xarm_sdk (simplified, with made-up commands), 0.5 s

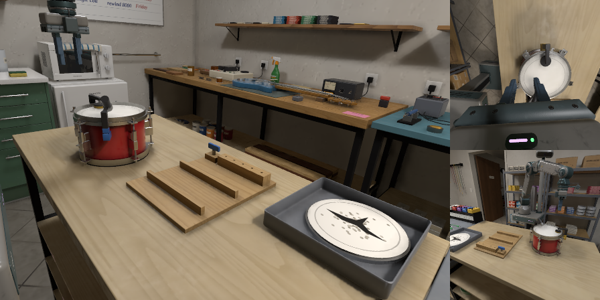R 391 450 296, 0 0 -100, 98 18 0, 36. Base. Camera 198 -491 381, 60 70 -37, 77 -63 6
arm.set_servo_cartesian([390.8, 450.2, 295.6, 179.9, 0.1, 100.5])
arm.set_gripper_position(278)
base.move(0.0, 0.0, 0.0)

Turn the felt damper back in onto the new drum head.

finish()
